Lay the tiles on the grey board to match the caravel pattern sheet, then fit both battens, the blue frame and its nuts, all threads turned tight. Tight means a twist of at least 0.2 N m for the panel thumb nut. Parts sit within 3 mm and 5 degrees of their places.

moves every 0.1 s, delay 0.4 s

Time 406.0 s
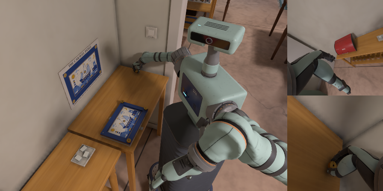C544 R483769600500600500420500560018t513523604i518553605m503553606e560700550 L515629304500600500595500531080t513510603i518411604m503410605e598626307

R495475483500491500500
R491485468500483500500
R487492456500477500500
R484497447499473500500
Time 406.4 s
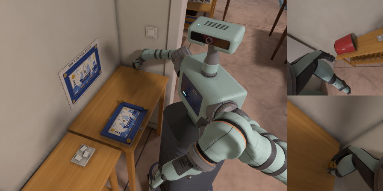C544 R483762600500600500420500560018t513523605i518553606m503553606e563697551 L514629304500600500595500531080t513510603i518411604m503410605e598625307

R483499442499471500500
R483499441499470500500
R483499441499469500500e488501502
R483499441499469500500e483504501
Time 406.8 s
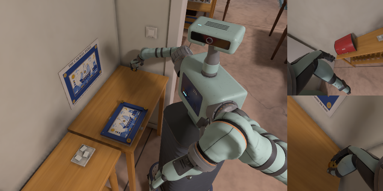C544 R478755584500600501406500535018t513523605i518553606m503553606e567692553 L515629304500600500595500531080t513510603i518411604m503410605e598625306

R482499441499470500500
R482499441499469500500
R483499441499469500500
R483499441499470500500
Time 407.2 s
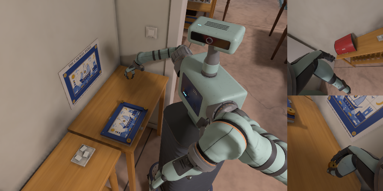C544 R471755559500600501400500491018t513523605i518553606m503553606e564692554 L515629304500600500595500531080t513510603i518411604m503410605e598625306

R482498442499470500500
R482498441499469500500e459513490
R483498441499469500500e456515486
R483498441499470500500e454514482
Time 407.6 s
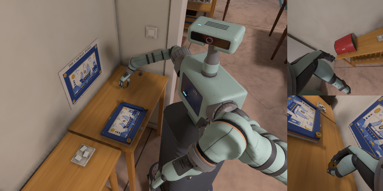C544 R463755533500600501415500448018t513523605i518553606m503553606e553693555 L514629304500600500595500531080t513510603i518411604m503410605e598625306

R483498441500470500500
R483498441500470500500
R483498442499470500500
R483498442499470500500
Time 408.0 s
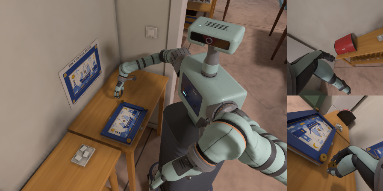C544 R456755511500600500442500419018t513523605i518553606m503553606e536698551 L514629304500600500595500531080t513510603i518411604m503410605e598626306

R483497442500470500500
R484497443500471500500
R484497443499471501500
R484498442499471501500
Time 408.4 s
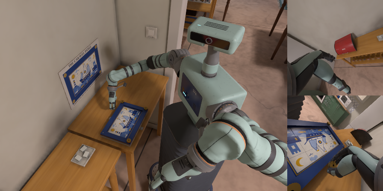C544 R448756485500600500484500401018t513523605i518553606m503553606e514703539 L514629304500600500595500531080t513510603i518411604m503410605e598625306

R485498446500473501500
R487498454500477501500
R492497469500484501500
R498497487501493501500
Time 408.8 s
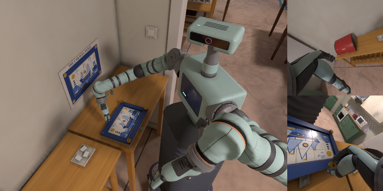C544 R439756457500600500535499406018t513523605i518553606m503553606e493705517 L514629303500600500595500531080t513510603i518411604m503410605e598626306

hold
hold
hold
Rt500512497i499493497
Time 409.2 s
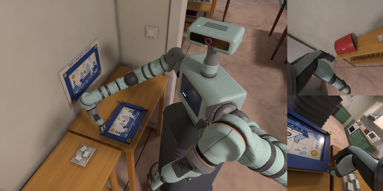C544 R434756439500600500561499421018t513523605i518553606m503553606e480699491 L514630303500600500595500531080t513510603i518411604m503410605e598626306

R500499501
R501499501
hold
hold
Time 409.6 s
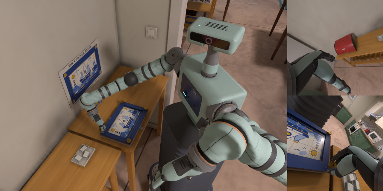C544 R434756439500600500561500421018t513523605i518553605m503553606e480699490 L514629304500600500595500531080t513510603i518411604m503410605e598626306

hold
R503504503499500500500
R505508503
R504508502
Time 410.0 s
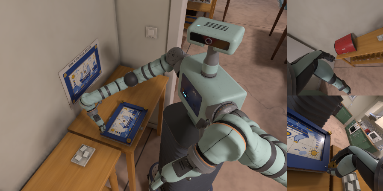C544 R434756439500600501561501421018t512523605i518553605m503553606e480699490 L514629303500600500595500531080t513510603i518411604m503410605e598626306

R502506502
R501504501
R501502500500504500500
R501501500500524500500
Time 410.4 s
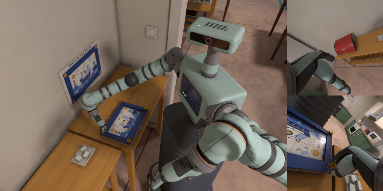C544 R435758440500600500561500421018t512523605i518553605m503553606e481700490 L514629303500600500595500531080t513510603i518411604m503410605e598626306

R501500501500545500500t501511497m501493497
R501499502500555500500
R501499501499558500500e530521536
R500499501499558500500
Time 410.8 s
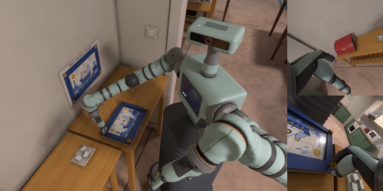C544 R435761440500600500555500416018t512523605i518553605m503554606e482701490 L514629303500600500595500531080t513510603i518411604m503410605e598626306

R500499500499558501500e528521512
R500499500499558501500
R500499501499554501500
R500498501500534501500
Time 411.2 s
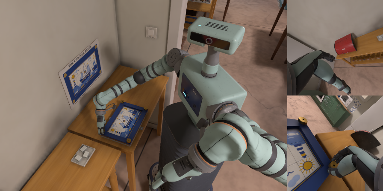C544 R436761439501600501476501403018t512524604i518553605m503555606e492710507 L515629303500600500595500531080t513510603i518411604m503410605e598626306

R500498502500513501500
hold
hold
Rt501508498i499495499m501494498
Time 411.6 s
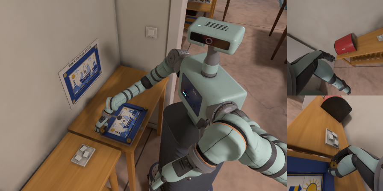C544 R435761439501600499414500449018t512524604i518553605m503554606e504719507 L514629303500600500595500531080t513510603i518411604m503410605e598626306

Rt500503500i500498500m500498500
Rt500499500i500501500m500501500
R501499501t500499500m500501500
Rt500498499i500502499m500502499
Rt500498500i500502500m500502500
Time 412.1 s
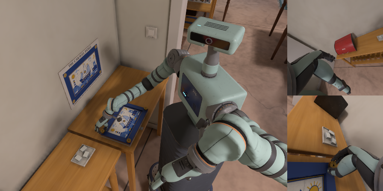C544 R435761439500600499411500454018t513524604i518554605m503554606e506721505 L514629303500600500595500531080t513510603i518411604m503410605e598626306

Rt500495500i500506500m500507499
Rt500490500i500512500m500511499
Rt500488500i500513500m500513499
Rm500508500
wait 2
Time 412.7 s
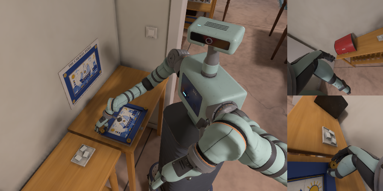C544 R435761439500600500411500454026t512520604i518558605m503559606e506721505 L514629303500600500595500531080t513510603i518411604m503410605e598626306

hold
hold
R500499501500496500500
R500499502500475500500
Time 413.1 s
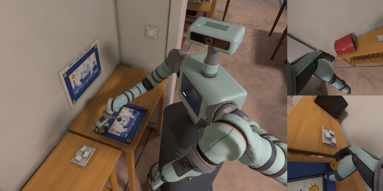C544 R435761439500600500411500454050t512508604i518570605m503570606e506721505 L514629303500600500595500531080t513510603i518411604m503410605e598626306

R501499502500454500500e476475521
R501498503499445500500
R500498503499443499500e472476496
R499497502499442499500
R500497500499442500500
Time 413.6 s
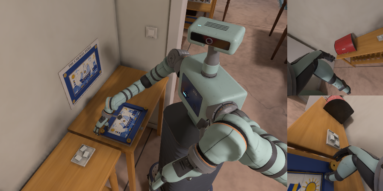C544 R435761439500600501426501432050t512508604i518570605m503570606e503718508 L515629303500600500595500531080t513510603i518411604m503410605e598626306

R501497501499442500500
R502497501499446499500
R501496500499466499500
hold
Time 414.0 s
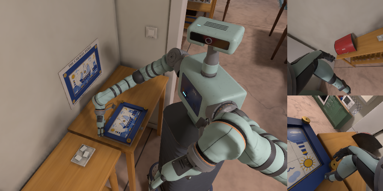C544 R435761440500600501503501400050t512508604i518571605m503570606e491708507 L514629304500600500595500531080t513510603i518411604m503410605e598626306

R502498501501498500500
hold
R502499500
R506500493500500501500
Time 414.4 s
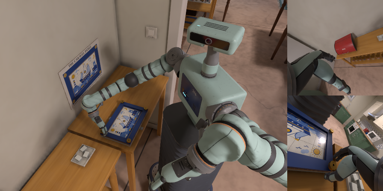C544 R435761440501600499561499421050t512508604i518571605m503570606e481700490 L514630303500600500595500531080t513510603i518411604m503410605e598626306

R510501488
R514500493501500500500
R516499499
R516499495t501504500
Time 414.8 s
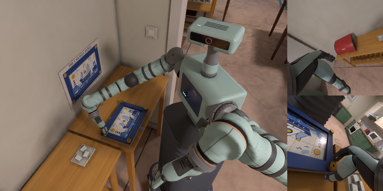C544 R435761440500600500561499421050t512508604i518571605m503570606e481700489 L515629303500600500595500531080t513510603i518411604m503410605e598626306

R513499489499500500500t501507500
R504498485t500508500
R495498484t497509500
R487498489t494507500
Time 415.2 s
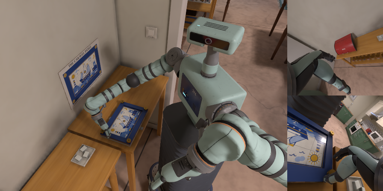C544 R440761436500600501561501421055t512503604i518571605m503570606e483703492 L514629303500600500595500531080t513510603i518411604m503410605e598626306

R482499498t491503500
R485500509t490497500
R492500517t492492501
R501500520t496489501
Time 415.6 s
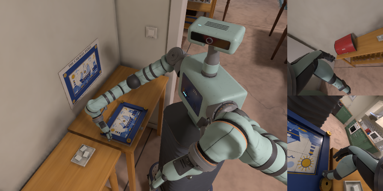C544 R442761430500600500561500421046t520512604i518571605m503570606e483703489 L515629304500600500595500531080t513510603i518411604m503410605e598626306

R509499518t501488501
R514499510t505490500
R517499502t509496501
R514499492t510502501
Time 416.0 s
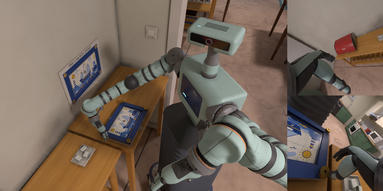C544 R437761433500600500561500421042t506516604i518571605m503570606e481700485 L514630302500600500595500531080t513510603i518411604m503410605e598625306

R508499485t509507501
R499499483t504510501
R489498486t499511500
R484498495t495509500
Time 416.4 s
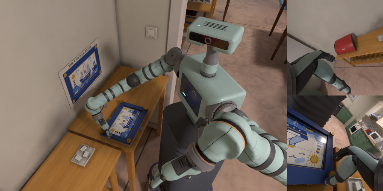C544 R441761436499600500561501421058t507499604i518571605m503570606e484704493 L514629304500600500595500531080t513510603i518411604m503410605e598626306

R483499504t489505500
R488499513t487496501
R495500519t488488501
R503500520t487482501
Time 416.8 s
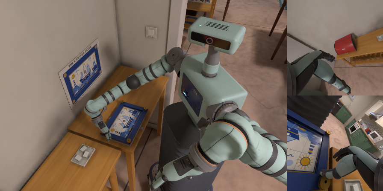C544 R441761430500600500561500421047t528511604i518571605m503570606e483703487 L515629303500600500595500531080t513510603i518411604m503410605e598626307

R510500517t490475502
R513501510t495469502
R513501502t498465502
R506501494t501465500
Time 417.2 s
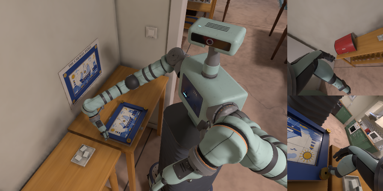C544 R438761433500600500561500421029t513529601i518571605m503570606e481701486 L515630302500600500595500531080t513510603i518411604m503410605e598625307

R498502489t505468498
R489502491t507472497
R482502497t505476496
R481502508t500478496
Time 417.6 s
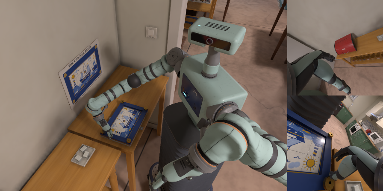C544 R444760433499600500562501421042t504516603i518571605m503570606e484704493 L515629303500600500595500531080t513510603i518411604m503410605e598625307

R484502517t496477495
R492502523t498474495
R503500521t504486496
R512498513t501509502
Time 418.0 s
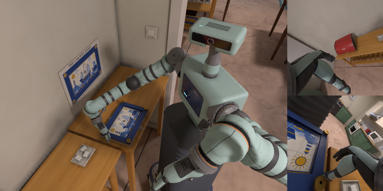C544 R440760428500600500561500421048t517510605i518571605m503570606e482702485 L515629303500600500595500531080t513510603i518411604m503410605e598625307

R516498504t500517504
R515498494t500516503
R511498488t500511501
R503499485t500508500
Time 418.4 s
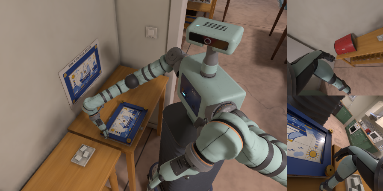C544 R438762436500600500561500421070t513488601i518571605m503570606e482702488 L513629304500600500595500531080t513510603i518411604m503410605e598625307

R494499485t497508500
R487499491t493507500
R482499498t491504500
R484499508t489497500
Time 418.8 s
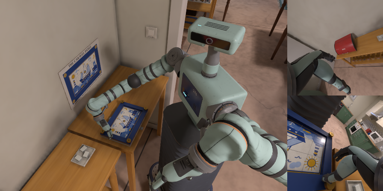C544 R444761433499600501561501421055t516503605i518571605m503570606e484704492 L515629303500600500595500531080t513510603i518411604m503410605e598626306

R491500516t488490500
R500501519t492486500
R508501518t498483501
R514500512t503484501
